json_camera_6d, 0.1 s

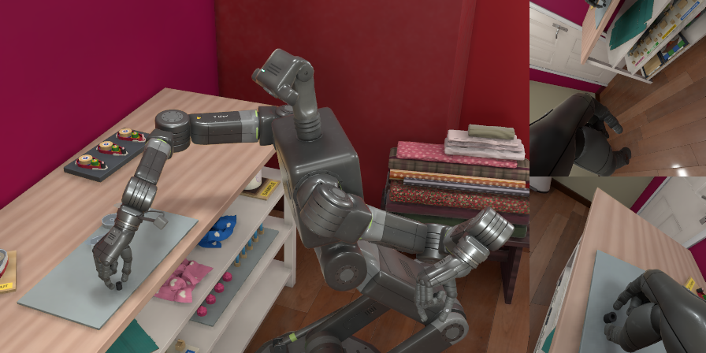R -359 255 1720, 2 86 51, -69 38 -62, 11, tips 15 28 124, 15 66 126, 6 43 74, -10 40 66, -21 39 59. L 358 295 1496, -3 99 11, 100 4 -9, 12, tips 15 -27 124, 16 -65 126, 7 -44 74, -10 -40 66, -21 -39 59. Base. Camera 1941, -1 -86 -51
{"right": {"position": [-0.359, 0.255, 1.720], "rotation": [0.728, 0.338, -0.597, -0.686, 0.382, -0.620], "gripper": 0.011, "thumb": [0.015, 0.028, 0.124], "index": [0.015, 0.066, 0.126], "middle": [0.006, 0.043, 0.074], "ring": [-0.010, 0.040, 0.066], "little": [-0.021, 0.039, 0.059]}, "left": {"position": [0.358, 0.295, 1.496], "rotation": [0.096, -0.112, 0.989, 0.995, 0.037, -0.092], "gripper": 0.012, "thumb": [0.015, -0.027, 0.124], "index": [0.016, -0.065, 0.126], "middle": [0.007, -0.044, 0.074], "ring": [-0.010, -0.040, 0.066], "little": [-0.021, -0.039, 0.059]}, "base": [0.000, 0.000, 0.000]}

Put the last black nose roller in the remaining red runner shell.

{"right": {"position": [-0.359, 0.260, 1.723], "rotation": [0.728, 0.338, -0.597, -0.686, 0.381, -0.620], "gripper": 0.012, "thumb": [0.015, 0.029, 0.124], "index": [0.015, 0.066, 0.126], "middle": [0.006, 0.043, 0.074], "ring": [-0.010, 0.041, 0.066], "little": [-0.021, 0.040, 0.059]}, "left": {"position": [0.358, 0.295, 1.496], "rotation": [0.096, -0.111, 0.989, 0.995, 0.037, -0.092], "gripper": 0.012, "thumb": [0.015, -0.028, 0.124], "index": [0.016, -0.065, 0.126], "middle": [0.007, -0.044, 0.073], "ring": [-0.010, -0.040, 0.066], "little": [-0.021, -0.039, 0.059]}, "base": [0.000, 0.000, 0.000]}
